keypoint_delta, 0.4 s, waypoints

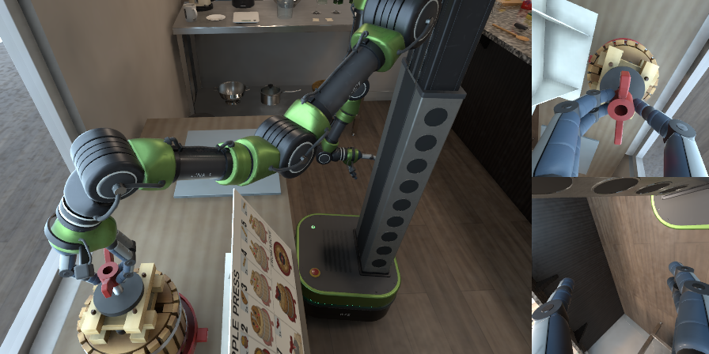R 473 1015 1201, 76 64 8, -65 75 12, 126, tips 0 -75 146, 12 74 147, -12 74 147. L -268 504 316, 3 100 1, -95 3 -30, 24, tips 0 24 145, 12 -16 146, -12 -18 147. Base. Camera 1604, 0 67 75, 100 0 0

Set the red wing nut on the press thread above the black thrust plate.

R500500500500500500500500500t500500500i500500500m500500500 L499507494516499513488499504t500480493i500515494m500521490 B500500500
